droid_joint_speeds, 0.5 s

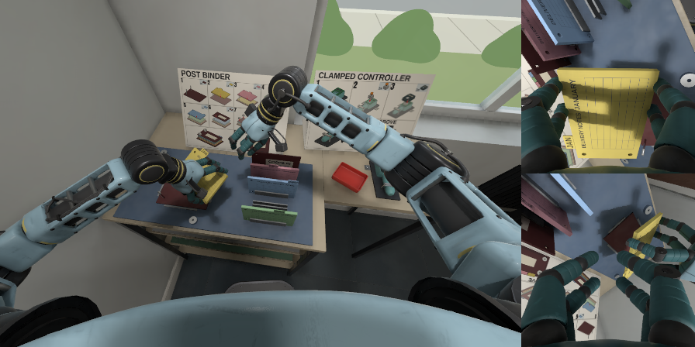R joints 63 22 -62 91 -101 80 110, 489 32 220, 0 49 -87, -64 67 37, 20, tips 19 -18 131, 19 18 131, -19 18 131, -19 -18 131. L joints 26 54 -43 127 54 -74 9, 427 140 144, 30 -33 -90, -63 64 -44, 99, tips 19 57 131, 19 -58 131, -19 -58 132, -19 58 132. Torso joints 821. Base. Camera 124 -2 650, 54 -3 -84, -5 -100 0

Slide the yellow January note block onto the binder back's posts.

[0.17, -0.06, -0.18, -0.16, -0.03, 0.25, -0.57, 0.82, 0.000, 0.000, 0.000, 0.000, 0.000, 0.000, 0.000, 0.000, 0.000, 0.000, 0.000, 0.000, 0.21, -0.23, -0.06, -0.38, 0.00, -0.47, 0.39, 0.25, 0.000, 0.000, 0.000, 0.000, 0.000, 0.000, 0.000, 0.000, 0.000, 0.000, 0.000, 0.000, 0.000, 0.000, 0.000, 0.000]
